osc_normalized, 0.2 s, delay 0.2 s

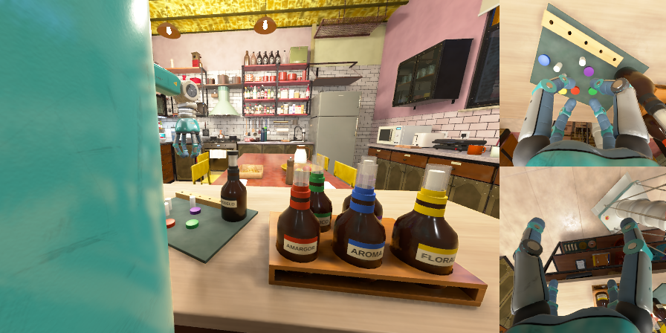R 306 -297 304, 0 0 -100, 0 100 0, 126, tips 0 -73 123, 72 0 123, 0 72 123, -72 0 123. L 249 714 217, 0 0 -100, 97 23 0, 33, tips 0 23 123, 24 0 123, 0 -23 123, -23 0 123. Base. Head 59 12. Camera 124 80 295, 51 84 -20, 86 -52 0

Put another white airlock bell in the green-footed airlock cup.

[0.000, 0.000, 0.000, 0.000, 0.000, 0.000, -1.00, 0.000, 0.000, 0.000, 0.000, 0.000, 0.000, 0.000, 0.000, 0.000, 0.000, 0.000, 0.000, -0.005, 0.004, -0.247, 0.000, 0.000, 0.000, 0.47, 0.000, 0.000, 0.000, 0.000, 0.000, 0.000, 0.000, 0.000, 0.000, 0.000, 0.000, 0.000, 0.000, 0.000, 0.000, 0.000, 0.000]
